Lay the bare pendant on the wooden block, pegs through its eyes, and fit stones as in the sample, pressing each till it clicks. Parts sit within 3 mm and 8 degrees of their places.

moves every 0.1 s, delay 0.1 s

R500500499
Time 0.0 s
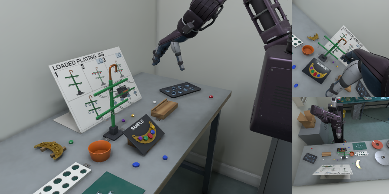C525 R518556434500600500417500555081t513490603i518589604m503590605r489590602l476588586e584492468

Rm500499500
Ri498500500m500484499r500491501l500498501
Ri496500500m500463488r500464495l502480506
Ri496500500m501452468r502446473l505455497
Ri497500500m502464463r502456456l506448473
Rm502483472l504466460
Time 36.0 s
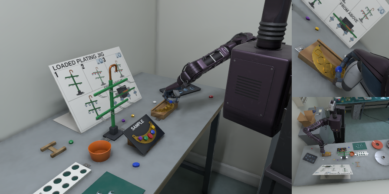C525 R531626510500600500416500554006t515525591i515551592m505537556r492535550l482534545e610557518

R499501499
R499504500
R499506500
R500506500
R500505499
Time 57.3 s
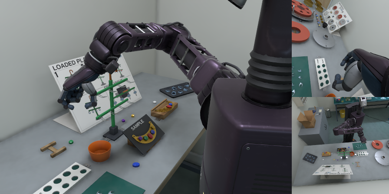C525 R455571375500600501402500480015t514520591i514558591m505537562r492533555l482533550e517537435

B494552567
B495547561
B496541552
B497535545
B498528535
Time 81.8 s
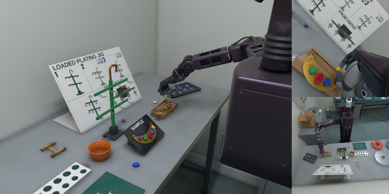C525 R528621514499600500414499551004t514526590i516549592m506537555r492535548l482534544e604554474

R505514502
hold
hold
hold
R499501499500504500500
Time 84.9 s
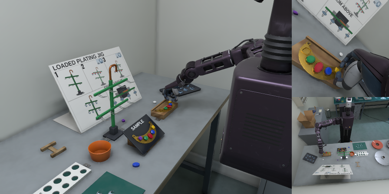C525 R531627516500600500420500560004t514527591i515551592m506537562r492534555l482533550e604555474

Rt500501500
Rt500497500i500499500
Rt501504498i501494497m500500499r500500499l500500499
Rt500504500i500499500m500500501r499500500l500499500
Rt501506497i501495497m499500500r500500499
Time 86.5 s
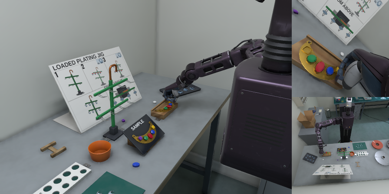C525 R530629515499600500420499560000t514533587i516544588m506537561r492534554l482533549e603556475

R497498498500498499500t502509497m500500497r500500498l501500498
R492487495500495499500t502507498i501495499m500500497r500500498l501500498
R480478488500489500500r500500498
R468474480500482500500t501505498i500496499
R458479474500477500500t500501499i499500499e475491505
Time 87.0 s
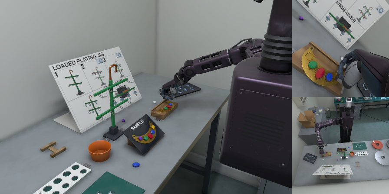C525 R524622512500600500413500549000t515535589i517543589m506537557r492534551l483533546e601554475

R452486472500474500500t500493501i499508501m500500503r500500502l500500502e465493507
R449492471500474500500t500487502i498514502m499500505r500500503e461495506
R449497470500474500500t500487502r500500503e459499504
R449498470500474500500l500500501
R449500470500474500500m500500501r500500502l500500501
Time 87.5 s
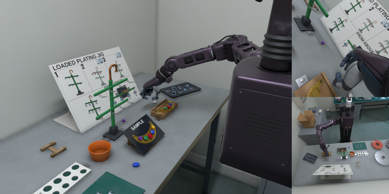C525 R500619498500600500400500508012t514522591i514557592m505537562r492534554l483533548e582552477

R450504470500474500500l500500501
R451507470501474501500l500500501
R456513473501476501500
R463517477501479500500
R474520483500485500500
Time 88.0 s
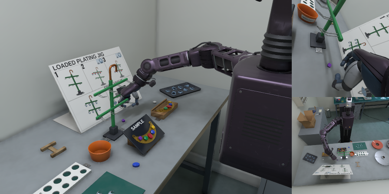C525 R478623486500600500405500468013t514521591i514557592m505537562r492534556l482532550e559561474

R485520489500491500500
R495513495
hold
hold
hold
hold
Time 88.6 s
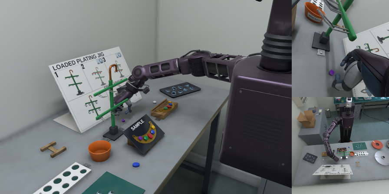C525 R474629483500600500408500461013t514521591i514557592m505537562r492534556l482532550e553565471

hold
R500499500
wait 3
R502508497
R502516495500502500500
R502519496e500507498
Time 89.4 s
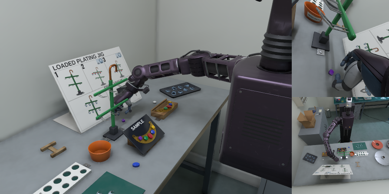C525 R474630483500600500408500461013t514521591i514557592m505537562r492534556l482532550e553567471

R501515497
R501511499
R500508499
R500504499
hold
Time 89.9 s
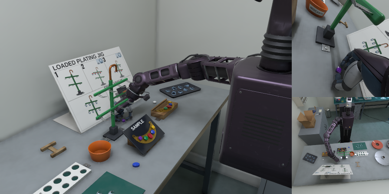C525 R475637483500600500407500463013t514521591i514557591m505537562r492534556l482532550e552569470

Ri500501500
Rt500505500i500495501
hold
Ri501495500
Ri501495500
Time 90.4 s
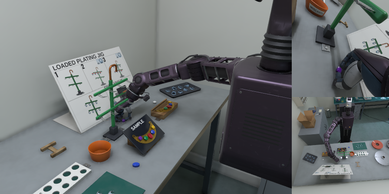C525 R475637482500600500407500463007t515525591i515553592m505537562r492534556l482532550e552569470

Rt500502500i501495500
Ri500495500
Rt500498500i500499500
Rt500501498i500498498m500500499r500500499
Rt501503498i501497498m500500497r500500497l500500498
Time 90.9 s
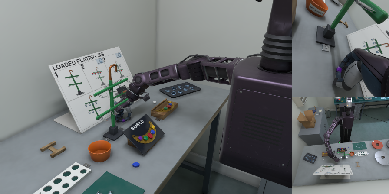C525 R475637482500600500407500463006t514525591i515550592m505537562r492534556l482532550e552569470

Rt501505498i501496498
Rm500500497l501500498
Rt500504499m500500497r500500498l501500498
Rr500500498
Ri500496499m500500497r500500498l500500498
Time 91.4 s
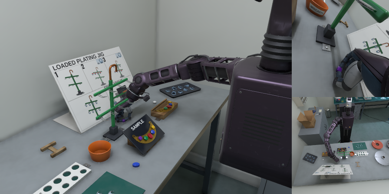C525 R475637482500600500407500463004t515526590i516549591m505537557r492533552l483533547e552569470

R501495499r499500498
R502488500500501501500
R507479502500505501500
R513471505500510500500m500501499r500501499l500501499
R521465508500515500500
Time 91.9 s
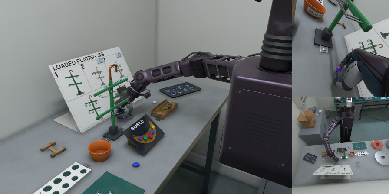C525 R477631484500600500405500468004t515526590i515549592m505537555r492533550l482533545e557565473

R529463512500520500500e538463514
R536465514500523500500e545464510
R542469515500524500500e549469507
R546476515499524500500r500501499l500501499e549478504
R549485515499525500500e550489501
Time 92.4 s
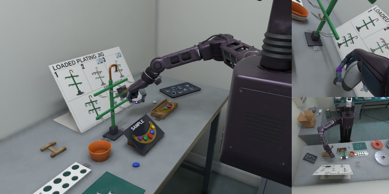C525 R494615491499600501400499504004t515526590i515549592m505538554r492534549l482534544e579549477

R549494514499526499500e550501498
R548505512500528499500e545508496
R541515508500527499500e536509495
R533523505500524500500
R522526502500517500500
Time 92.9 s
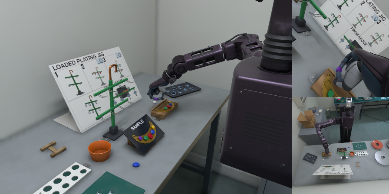C525 R515619496500600500411500545004t515526590i515549592m505538554r492535549l482535544e598552476

R513526501500510500500
R505519500
R501510499
hold
hold
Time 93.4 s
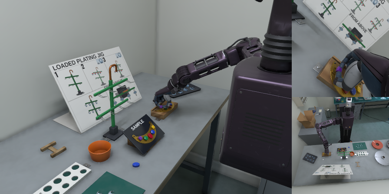C525 R519626497500600500415500553004t515526590i515549592m505538554r492535549l482535544e599554475

hold
R499500499500502500500
R499501499500503500500
R499503499
R500504499500502499500
R500504500
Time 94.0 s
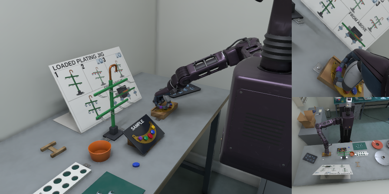C525 R518628497500600500417500555004t515526590i515549592m505538554r492535549l482535544e598554476

R500504499
R500504499
R500504499t500503499
Rt500501500i500499500
Rt500499500i500501500
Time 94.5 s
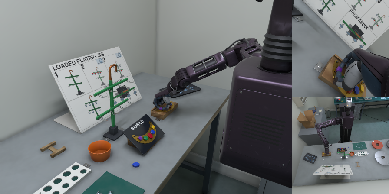C525 R518629497500600500417500556005t514526590i515549591m505538554r492535549l482535544e597555476

Rt500497500i500504500
Rt500496500i500505500
Ri499504500
Rt500499500i499504500m500499502r500500502l500500501
Rt500501500m500499504r500499504
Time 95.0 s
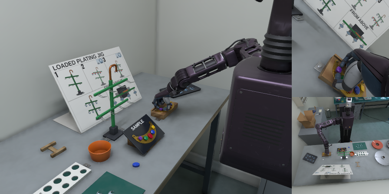C525 R518630497500600500417500556011t514522591i515554591m505537555r492535549l482535544e597555476

Rm500500505l500499505
Rm500500505r500500503
Rt500501500m500500504r500500503l500500503
Rr500500502l500500501
Rr500500502l500500501
Rm500500501r500500501l501499502
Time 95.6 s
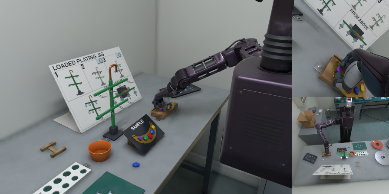C525 R518629497500600500417500556010t514524590i514556591m505537562r492534555l482534549e597555476

R500496499
R501492498
R501490498t500504500i500495500
hold
Rt500504500
Ri500495500
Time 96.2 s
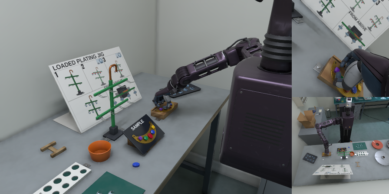C525 R519627496500600500417500556005t514527591i515552591m505536562r492534555l482533550e599554476

hold
Rt500497500i500499500
Rt501504497i501495497m500500499r500500499l500500499
Rt500503500i500499500m500500501r500500501l500500499
Rm500500501l499500500
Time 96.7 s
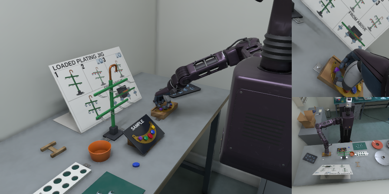C525 R519627497500600500417500556001t515529589i516547590m505536562r492534555l482533550e599554476

Rt500502500i500498500m500500501r499500500l500500501
Rt501509495i502490494m500500498r500500498l500500499
Rt500503499i500497499m500500499r500500499l501500500
R500501499t500499502i499503502
R500505499t500498502i499505503m500500501r500500501
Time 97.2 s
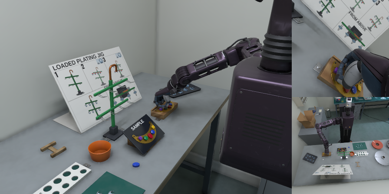C525 R519627497500600500417500556000t515533589i516543590m505536561r492534555l482533549e599554476

R500508499
R500510499
R500511499500500500500
Rt500498502i499502502
Ri499503503
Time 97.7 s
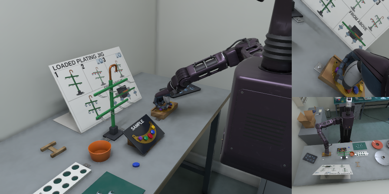C525 R518628496499600501417499556000t515533588i516546589m505536562r492534555l482533550e598555476

R501509500t500499502i499501502
Rt501502500i500498500m500500498r500500498l500500498
R501507500t501504500i500497500
R501497499t501499501i500501501
R501485497t500491503i498510503m500500501r500500501l500500501
